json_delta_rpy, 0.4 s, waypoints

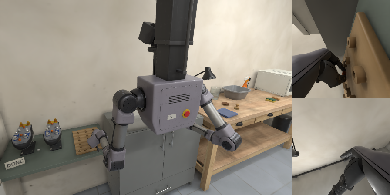R 237 -423 385, 2 -73 68, 82 40 41, 96, tips 15 -12 123, 26 105 124, 5 106 125, -16 106 122, -40 102 103. L 560 301 25, 77 32 -55, -49 85 -19, 2, tips 14 -34 124, 21 -57 126, 5 -44 66, -12 -41 60, -27 -38 54. Base. Camera -663 490 813, 83 -45 -34, -47 -88 3

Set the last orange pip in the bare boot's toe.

{"right": {"position": {"x": -0.2, "y": 0.0, "z": 0.2}, "rotation": {"roll": 0.7, "pitch": 0.2, "yaw": -0.4}}, "left": {"position": {"x": -4.4, "y": -3.7, "z": 22.2}, "rotation": {"roll": 0.1, "pitch": 0.0, "yaw": 0.0}, "grip": 0.00, "thumb": {"thumb_x": 2.0, "thumb_y": -5.0, "thumb_z": -1.0}, "index": {"index_x": 0.0, "index_y": 7.0, "index_z": -2.0}, "middle": {"middle_x": 0.0, "middle_y": 0.9, "middle_z": 0.8}, "ring": {"ring_x": 0.2, "ring_y": 0.2, "ring_z": 0.6}, "little": {"little_x": 0.0, "little_y": -0.1, "little_z": 0.8}}, "base": {"forward": 0.1, "left": 0.2, "turn_left": 0.0}}
